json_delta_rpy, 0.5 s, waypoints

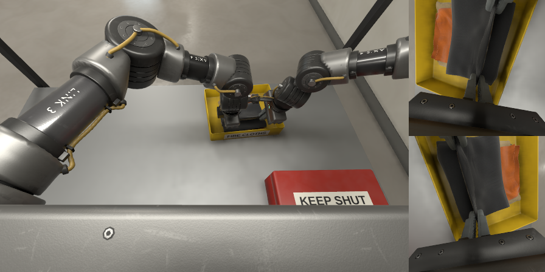R 541 -231 65, 27 12 -95, 95 10 29, 6. L 525 -94 66, 29 -6 -96, -95 -10 -28, 6. Base. Head 0 61. Camera 116 -1 671, 48 0 -87, 0 -100 0

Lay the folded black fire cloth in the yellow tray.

{"right": {"position": {"x": -1.8, "y": 0.2, "z": -1.9}, "rotation": {"roll": -0.3, "pitch": 0.2, "yaw": 0.0}, "grip": 0.03}, "left": {"position": {"x": -2.0, "y": -0.3, "z": -2.4}, "rotation": {"roll": 0.0, "pitch": 0.2, "yaw": 0.1}, "grip": 0.03}, "base": {"forward": 0.2, "left": 0.0, "turn_left": -0.1}}
